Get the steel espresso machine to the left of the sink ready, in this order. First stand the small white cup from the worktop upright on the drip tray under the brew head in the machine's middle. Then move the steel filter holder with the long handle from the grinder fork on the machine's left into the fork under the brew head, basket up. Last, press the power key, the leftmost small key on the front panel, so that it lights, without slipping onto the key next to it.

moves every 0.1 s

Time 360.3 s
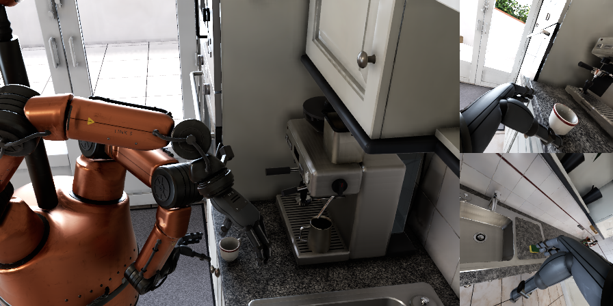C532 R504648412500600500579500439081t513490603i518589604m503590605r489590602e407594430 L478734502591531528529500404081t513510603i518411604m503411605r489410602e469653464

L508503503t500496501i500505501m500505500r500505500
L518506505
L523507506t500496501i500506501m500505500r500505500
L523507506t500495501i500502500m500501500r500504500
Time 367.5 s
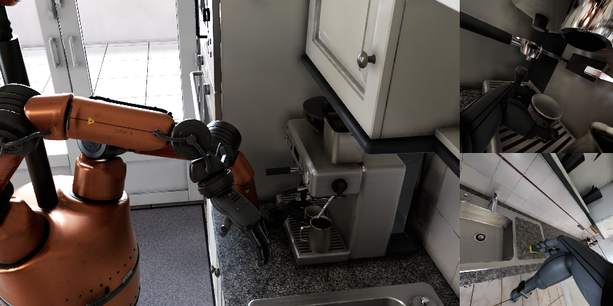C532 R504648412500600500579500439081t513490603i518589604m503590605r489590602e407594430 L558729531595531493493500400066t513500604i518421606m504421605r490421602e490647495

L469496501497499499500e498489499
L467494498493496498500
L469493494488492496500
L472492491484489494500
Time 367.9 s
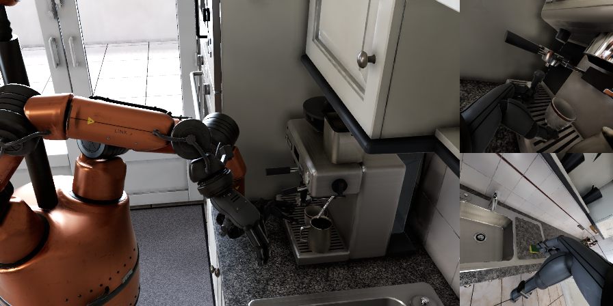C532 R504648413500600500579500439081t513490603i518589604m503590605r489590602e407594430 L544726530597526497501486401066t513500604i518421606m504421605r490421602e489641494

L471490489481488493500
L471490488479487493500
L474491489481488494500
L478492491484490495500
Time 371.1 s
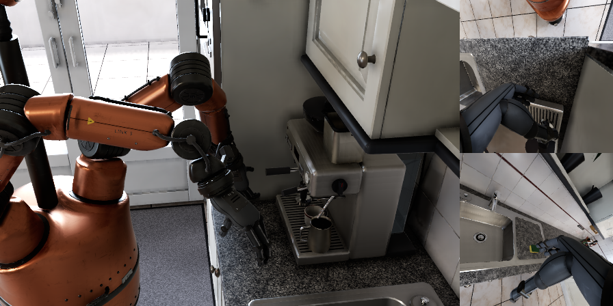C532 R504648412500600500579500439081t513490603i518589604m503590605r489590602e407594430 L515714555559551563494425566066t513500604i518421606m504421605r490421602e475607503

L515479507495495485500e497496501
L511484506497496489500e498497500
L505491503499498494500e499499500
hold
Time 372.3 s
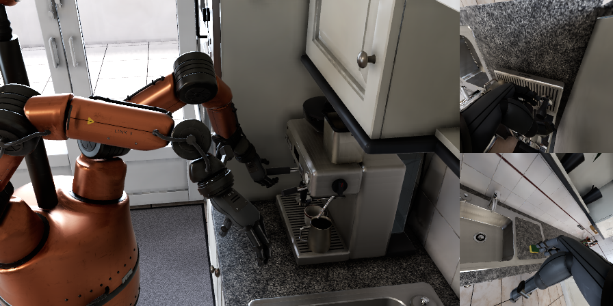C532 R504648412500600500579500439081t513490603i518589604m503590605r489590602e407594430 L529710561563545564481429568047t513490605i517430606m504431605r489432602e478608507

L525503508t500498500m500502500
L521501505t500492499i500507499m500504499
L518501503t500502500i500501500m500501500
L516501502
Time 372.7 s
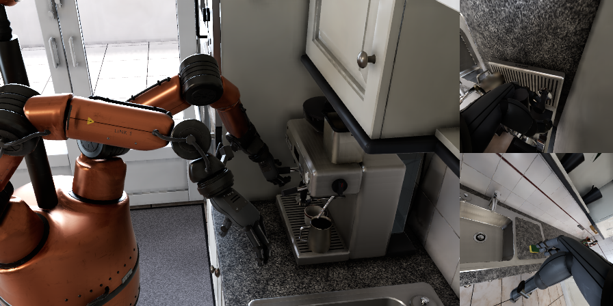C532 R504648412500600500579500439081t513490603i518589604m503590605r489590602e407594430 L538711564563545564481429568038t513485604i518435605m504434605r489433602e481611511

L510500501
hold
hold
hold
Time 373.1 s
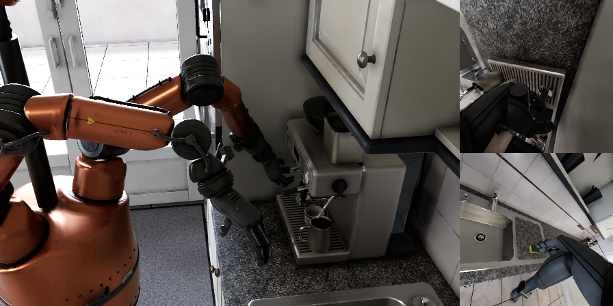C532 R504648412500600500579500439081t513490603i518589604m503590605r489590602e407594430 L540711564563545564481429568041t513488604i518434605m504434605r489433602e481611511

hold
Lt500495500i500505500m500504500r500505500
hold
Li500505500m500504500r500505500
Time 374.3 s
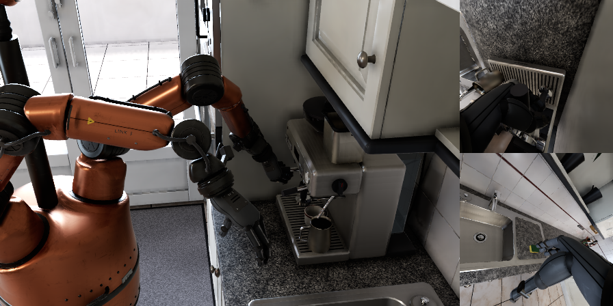C532 R504648412500600500579500439081t513490603i518589604m503590605r489590602e407594430 L540711564563545564481429568016t513476604i518448605m504447605r489451603e481611511

Lt500496500i500504500m500504500r500506500
Lt500496500i500504500m500504500r500501499
Lt500501500i500504500m500504500
Li500504500m500504500
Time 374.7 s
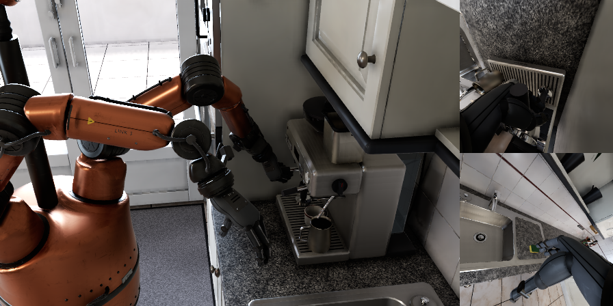C532 R504648412500600500579500439081t513490603i518589604m503590605r489590602e407594430 L540711564563545564481429568009t513474604i518453605m504452605r489452602e481611511

Li500504500m500505500
Li500505500m500505500
Lm500505500
Lt501487497i499506498m500502499r501502500
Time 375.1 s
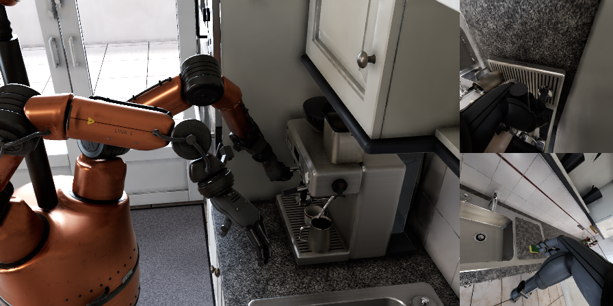C532 R504648412500600500579500439081t513490603i518589604m503590605r489590602e407594430 L540711564563545564481429568006t513475604i518457605m504457605r489452602e481611511

Lt502479493i499509495m500503497r501503499
Li499508496m500503498
hold
Lt502485494i499510495m500503499
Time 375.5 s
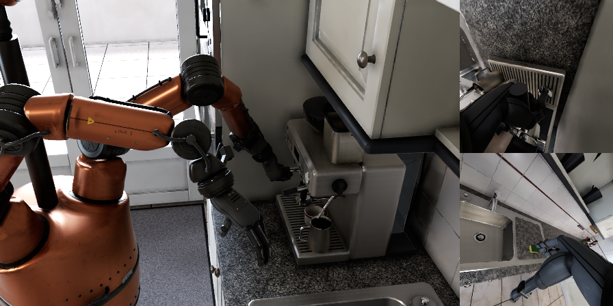C532 R504648412500600500579500439081t513490603i518589604m503590605r489590602e407594430 L540711564563545564481429568000t513465602i517458605m504459603r490453602e481611511

Lt503482492i500513494m500504498r500503499
Lt504479489i501515492m500505497
L499498501t505475485i502519490m501506496r500504498
L497494500t506473482i501521488m501507496r501505498
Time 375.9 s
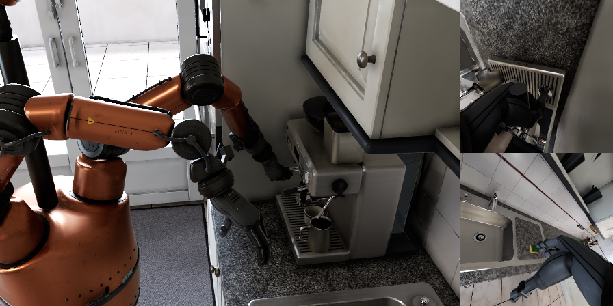C532 R504648412500600500579500439081t513490603i518589604m503590605r489590602e407594430 L540710564562545564481429568000t512461601i517458605m504460603r489453602e481611512

L492489499t506474483
L482491497i498522488m499508496r501504498
L472495496499500499500
L467498496t505474483
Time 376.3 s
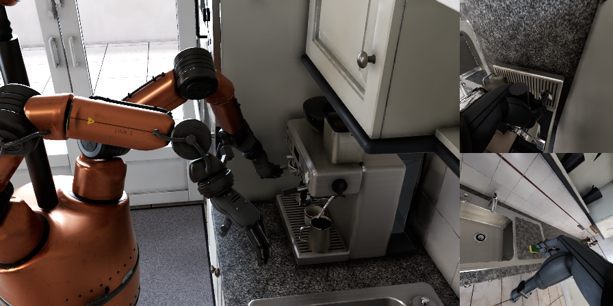C532 R504648412500600500579500439081t513490603i518589604m503590605r489590602e407594430 L531708563563545564481430569000t513462601i518459605m506461603r490453601e478607511

L467498495i497522488e494496488
L469499491e494497485
L474499485t505473483e492496485
L486499473r500503499
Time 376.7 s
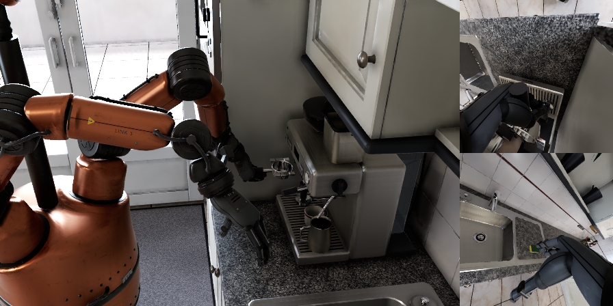C532 R504648413500600500579500439081t513490603i518589604m503590605r489590602e407594430 L519708557562545564481430569000t513462601i518459605m506461603r490453601e475605505

L499499463
L506499458t505472482
L507499458
L506499463i497522487r500504498
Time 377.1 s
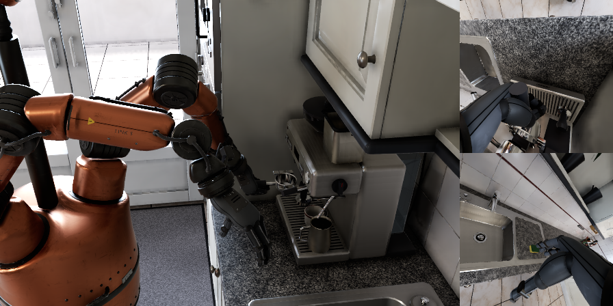C532 R504648412500600500579500439081t513490603i518589604m503590605r489590602e407594430 L521708541562545564481430569000t513461601i518459605m506461603r490453602e468604492

L504499470m498508495
L502499482
L501499492
hold
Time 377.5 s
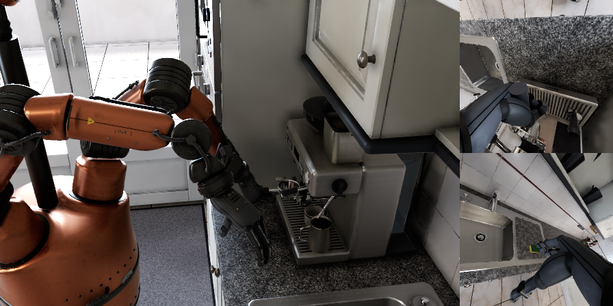C532 R504648412500600500579500439081t513490603i518589604m503590605r489590602e407594430 L522708532562545564481430569000t512461601i518460605m505461603r490453601e464604487

hold
L500499500500500499500
hold
hold
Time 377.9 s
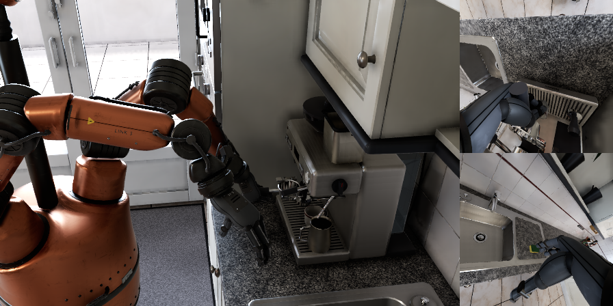C532 R504648412500600500579500439081t513490603i518589604m503590605r489590602e407594430 L522708532563545564481430568000t512461601i518460605m505461603r490453601e464604486

L509501500498499498500
L519502500497498496500
L524501502
L525500502499500499500
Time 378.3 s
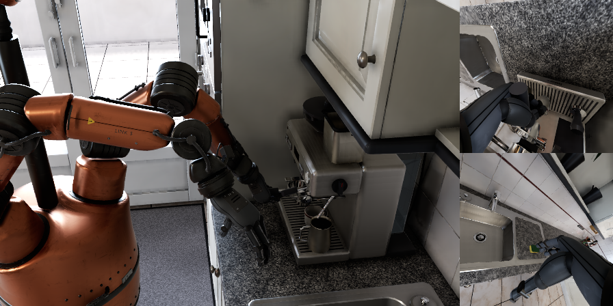C532 R504648412500600500579500439081t513490603i518589604m503590605r489590602e407594430 L529709533563544564477432570000t512461601i518460605m505461603r490453601e468606488

L525499503
L524499504
L524500503
L522501502
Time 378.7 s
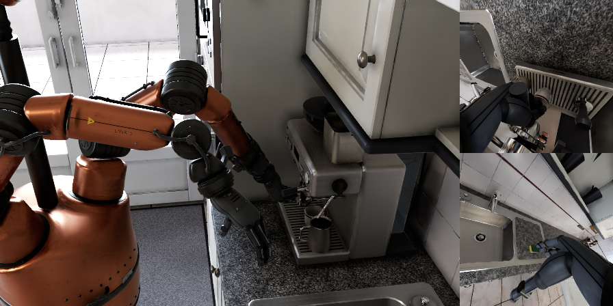C532 R504648413500600500579500439081t513490603i518589604m503590605r489590602e407594430 L542709534563545564477432570000t512461601i518460605m505461603r490453601e472608494

L514504502
L505506501
L500504500
L499501500
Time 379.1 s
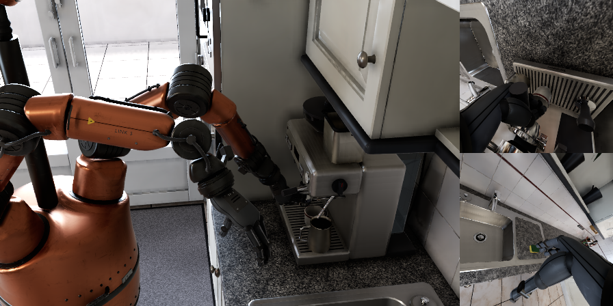C532 R504648412500600500579500439081t513490603i518589604m503590605r489590602e407594430 L544711535563545564477432570000t512461601i518460605m505461603r490453601e475610495

Lr500503499
hold
Lt505474483i497521488
Lt503484492i498510495m499501499r500497500
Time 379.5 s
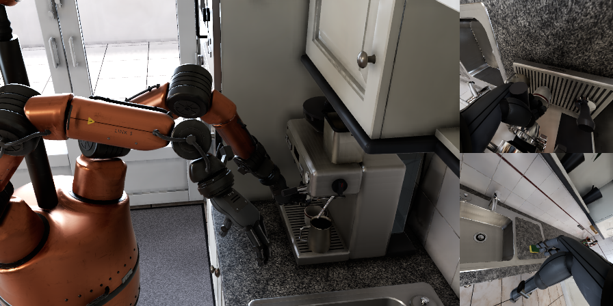C532 R504648412500600500579500439081t513490603i518589604m503590605r489590602e407594430 L544711535563545564477432570000t512461601i518460605m505461603r490454601e475610495

Lt501508502i501487502m500484503r500489501
Lt500528504i499475501m500474503r499479501
Lt500534504i497471502m500478502r500482501
Lt500528500i498482499m499486499r500489500
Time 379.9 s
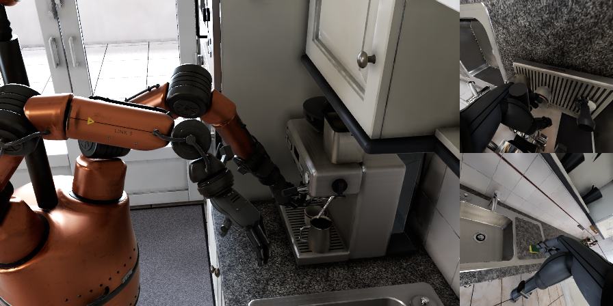C532 R504648412500600500579500439081t513490603i518589604m503590605r489590602e407594430 L544711535563545564477433570038t513486605i519435607m504437606r490434602e475610495

Lt500518498i498493499m499493499
Lt500505499i499498499r500498500
L498500500t500497501
L488499498t500494501m500499500
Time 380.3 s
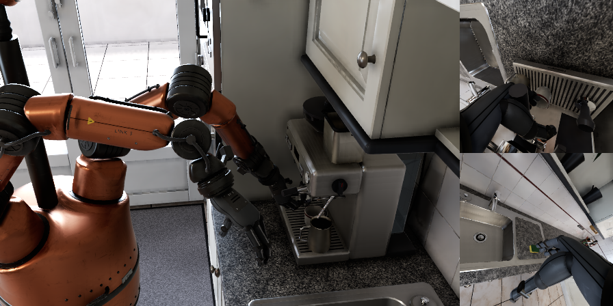C532 R504648412500600500579500439081t513490603i518589604m503590605r489590602e407594430 L543711535563545564477433570050t513494604i518431605m503432605r490431602e475611494

L475498497
L464495498t500497500
L458493501501500501500
L458489505504503502500
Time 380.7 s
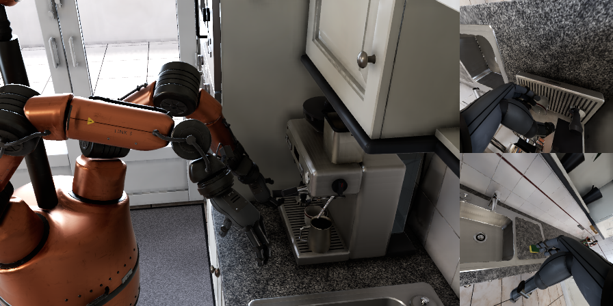C532 R504648412500600500579500439081t513490603i518589604m503590605r489590602e407594430 L527709534563544564478431569046t513490604i518431605m503432605r490431602e469607489

L464485509509507504500
L478481513514511506500
L490479515518514508500
L496479515520514509500
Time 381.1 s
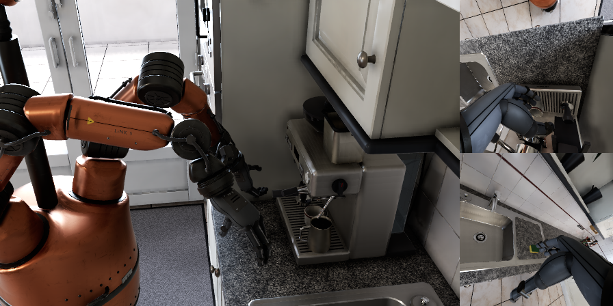C532 R504648412500600500579500439081t513490603i518589604m503590605r489590602e407594430 L519700540570537561497416554046t513490604i518431605m503431605r490430602e461600487

L499479515520514509500
L499478516520515509500
L498478516520515508500
L499479516520515508500
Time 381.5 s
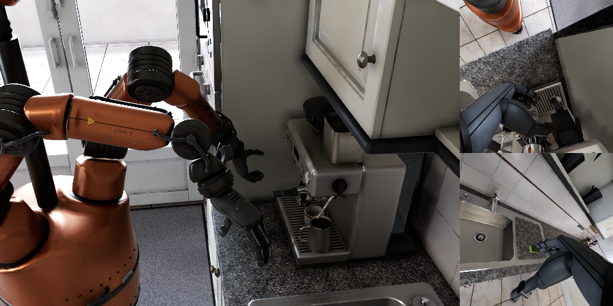C532 R504648412500600500579500439081t513490603i518589604m503590605r489590602e407594430 L519692546578530554516406528046t513490604i518431605m503431605r490431602e455597486

L501480516519514508500
L504481517519514509500
L508482519520515509500
L513485521519515508500
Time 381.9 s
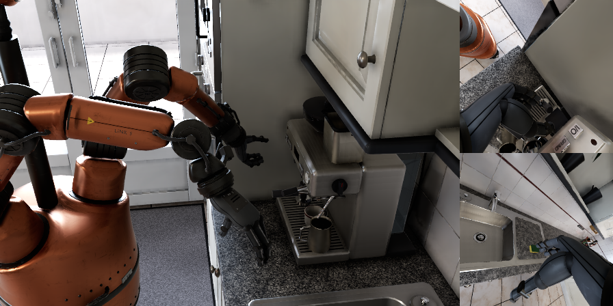C532 R504648413500600500579500439081t513490603i518589604m503590605r489590602e407594430 L521683554587526542533406490046t513490604i518431605m503431605r490431602e454596486

L517489520517513507500
L517492516514510506500
L513495512510508504500
L507497507506505502500
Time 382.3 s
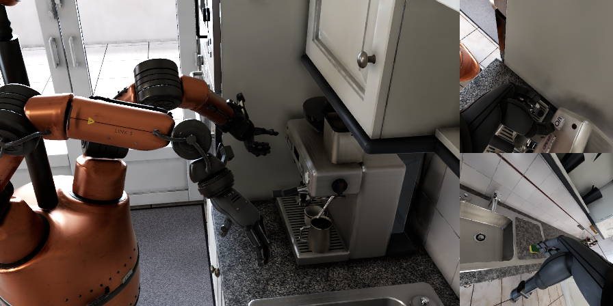C532 R504648413500600500579500439081t513490603i518589604m503590605r489590602e407594430 L528680560590526534538413467046t513490604i518431605m503431605r490431602e459602483

L502498503
hold
hold
hold
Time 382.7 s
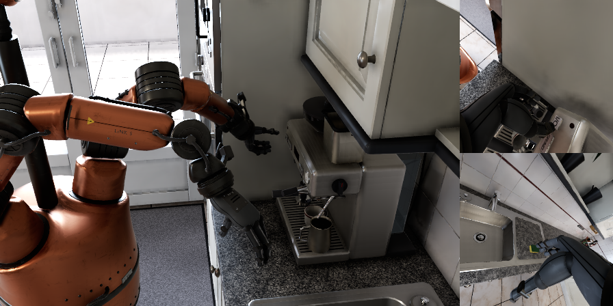C532 R504648412500600500579500439081t513490603i518589604m503590605r489590602e407594430 L528679561590526534538414466046t513490604i518431605m503431605r490431602e460603482

Lt504498500i500497500m500499500
Lt525485499i501484498m500490502r500497500
Lt542465488i503466491m500469499r499486500
Lt540448474i504461484m500452488r497464492
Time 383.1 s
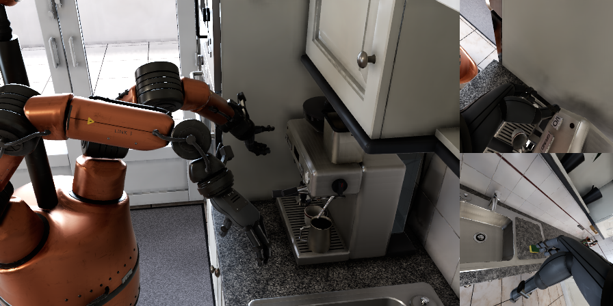C532 R504648412500600500579500439081t513490603i518589604m503590605r489590602e407594430 L528679561590526534538414466048t547469600i520406601m503410607r489421603e460603482

Lt516442463i504467480m500458483r496458484
Lt490453468i502482485r497467482
Lt489475481i501492492m501490492r498483487
Lt494493495i499500500m501497498r499494495
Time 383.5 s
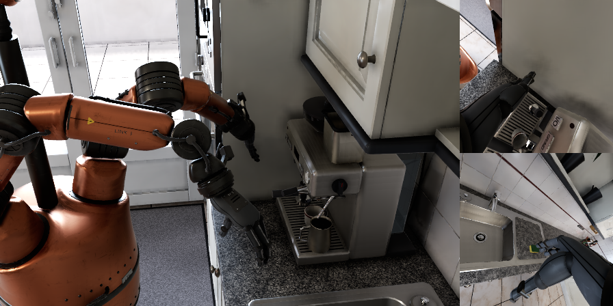C532 R504648412500600500579500439081t513490603i518589604m503590605r489590602e407594430 L528679561590526534538414466025t552416564i522381583m504376590r485381584e460603482

Lt500506505i494519515m500517511r500505505
Lt494518511i491546524m499557513r502537517
Lt485528510i494567518m501581485r505574502
Lt474535500i498560505m502564462r505573469
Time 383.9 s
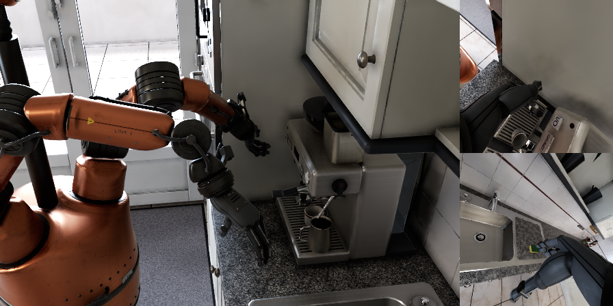C532 R504648412500600500579500439081t513490603i518589604m503590605r489590602e407594430 L528679561590526534538414466000t540437575i513436608m503449592r489440597e460603482

Lt475530494i501535497m503529462r504545457
Lt484520495i501514497r502513471
Lt492510498m500501493
Lt496502497r500500495
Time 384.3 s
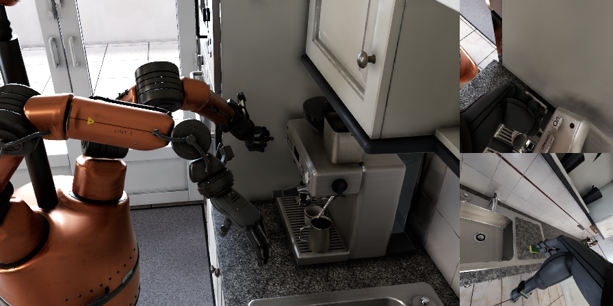C532 R504648412500600500579500439081t513490603i518589604m503590605r489590602e407594430 L528679561590526534538414466000t520462571i514459605m505463563r492466558e460603482

L505499500t499501499m500500499
L513499501t499501499
L517499502t499501499e506492519
L518499503t499500498e505489523
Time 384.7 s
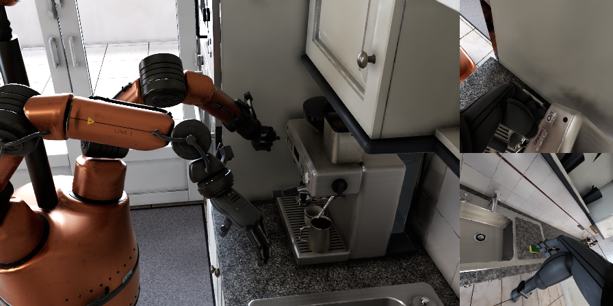C532 R504648412500600500579500439081t513490603i518589604m503590605r489590602e407594430 L534679561590526534538414466000t519463569i514459605m505463562r492466556e462601487

L515499502t499500498e503487526
L511499501e501488525
L508499501e500489523
L506499501e500490524
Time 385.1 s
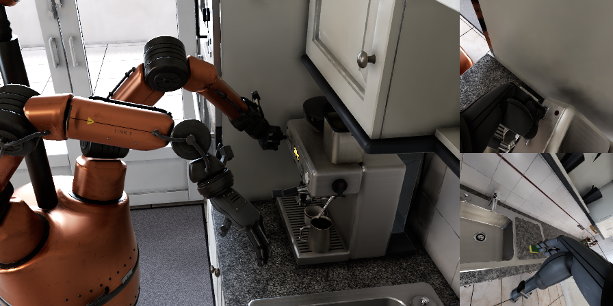C532 R504648412500600500579500439081t513490603i518589604m503590605r489590602e407594430 L539679562590526534538414466000t518463568i514459605m505463562r492466556e463596498

L505499500e500492519
L505499500e501497509
L499502500500500501500i500502499e501508485
L488502499e500518458
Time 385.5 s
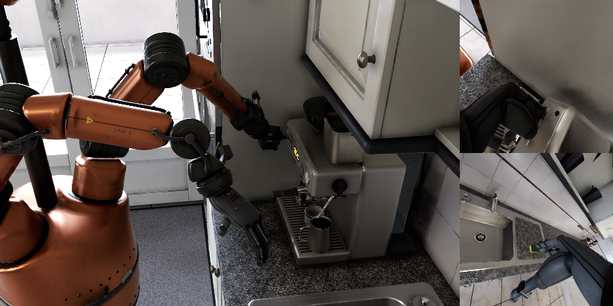C532 R504648413500600500579500439081t513490603i518589604m503590605r489590602e407594430 L538679562590527534538414466000t518463567i514460604m505463562r492466556e462595501

L477499494500500500500i500502500e494521449
L468497489e485516455
L465496487500500499500i500499500e479508465
L465496485i500499500
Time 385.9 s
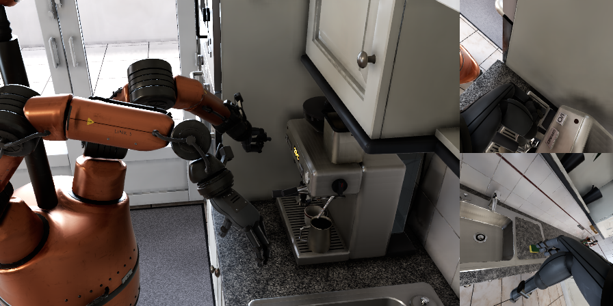C532 R504648412500600500579500439081t513490603i518589604m503590605r489590602e407594430 L526678557590526534538414466000t518463567i515462604m505463562r492466556e457601481

L470497484
L477499487i500499501
L486499492i500499500
L494499497i500499500
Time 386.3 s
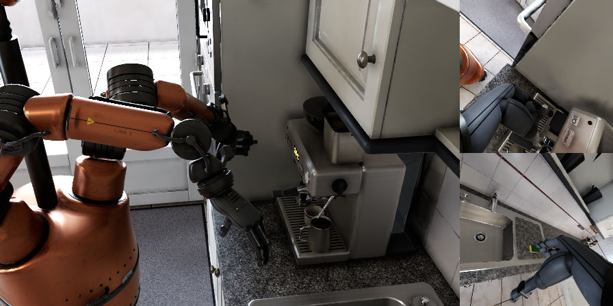C532 R504648412500600500579500439081t513490603i518589604m503590605r489590602e407594430 L516677552590526534538414466000t518463568i515462604m505463562r492466556e447601474

L499500500i499498501
hold
hold
Lt500499502i500498501m500500501
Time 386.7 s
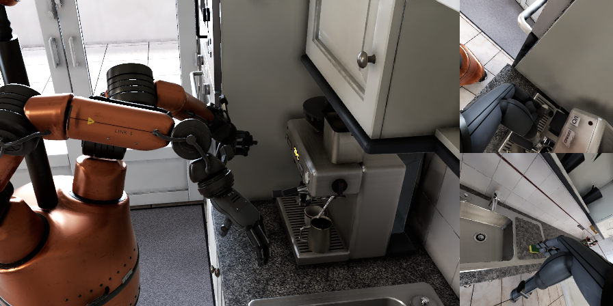C532 R504648412500600500579500439081t513490603i518589604m503590605r489590602e407594430 L515678551590526534538414466000t518463568i514459605m505463562r492466556e447601474

Lt499501515i499486503m499500510r500501504
Lt497516532i500473504m499492527r499499521
Lt496536533i503459499m498467538r498477542
Lt496544520i503465497m499450531r498454541
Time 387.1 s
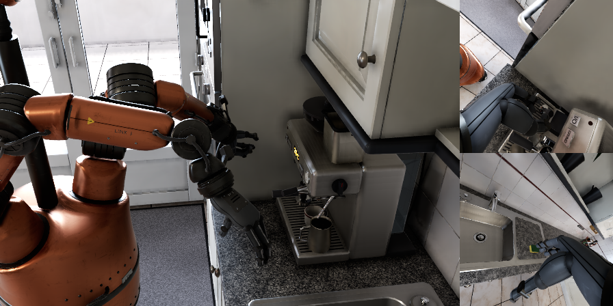C532 R504648412500600500579500439081t513490603i518589604m503590605r489590602e407594430 L516678552590526534538414466037t515486603i515427608m504445598r491457590e447601474

Li502477496m499457515r499447523
Li502489497m500477502r500468505
Lt500506499m500491499r500484498
Lt500503499m500497499
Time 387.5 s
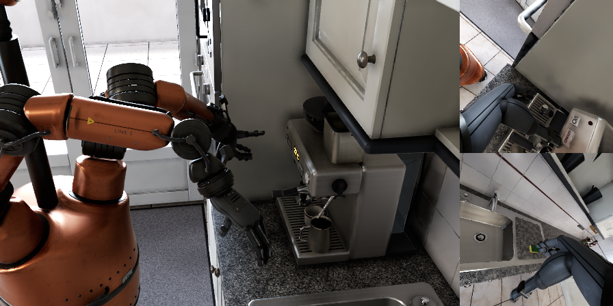C532 R504648412500600500579500439081t513490603i518589604m503590605r489590602e407594430 L516678552590526534538414466081t513509604i517412605m503412606r490414603e447601474

Lr500496499
hold
hold
hold
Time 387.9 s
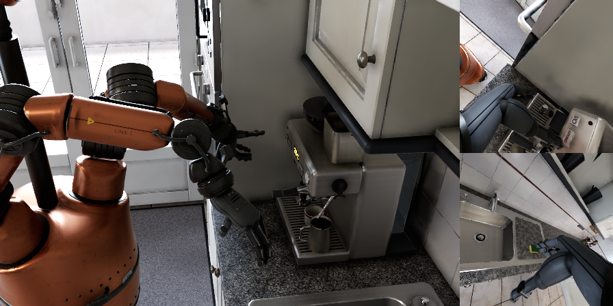C532 R504648412500600500579500439081t513490603i518589604m503590605r489590602e407594430 L516678552590526534538414466081t513510603i518412605m503411605r490410602e447601474

hold
hold
hold
hold
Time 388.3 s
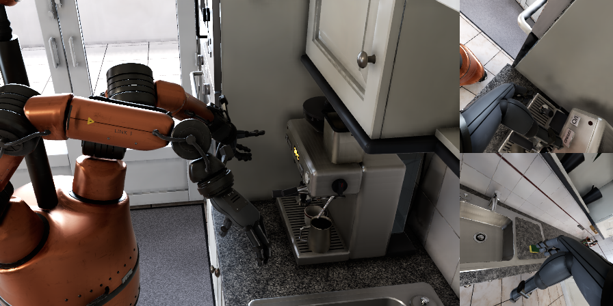C532 R504648412500600500579500439081t513490603i518589604m503590605r489590602e407594430 L516678552590526534538414466081t513511603i518412605m503411605r490410602e447601474

hold
hold
hold
hold
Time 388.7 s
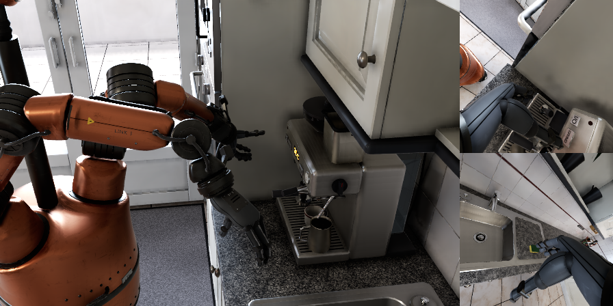C532 R504648412500600500579500439081t513490603i518589604m503590605r489590602e407594430 L516678552590526534538414466081t513511603i518412605m503411605r490410602e447601474

done
